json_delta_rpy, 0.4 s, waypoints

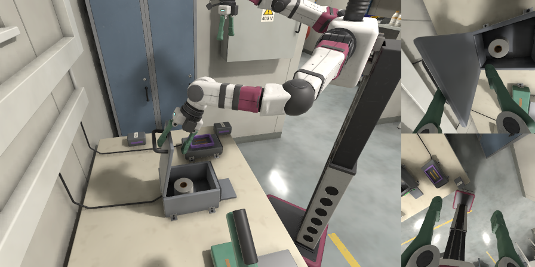R 526 40 491, 0 0 -100, 0 -100 0, 100. L 413 599 262, 35 34 -87, -62 -61 -49, 69. Camera 33 1034 700, 44 -70 -57, -84 -54 0

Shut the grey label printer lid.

{"right": {"position": {"x": -0.1, "y": -0.3, "z": 0.3}, "rotation": {"roll": 0.0, "pitch": -0.1, "yaw": 0.0}}, "left": {"position": {"x": -47.8, "y": -46.4, "z": -25.1}, "rotation": {"roll": 1.0, "pitch": -1.3, "yaw": 0.1}, "grip": 0.92}}
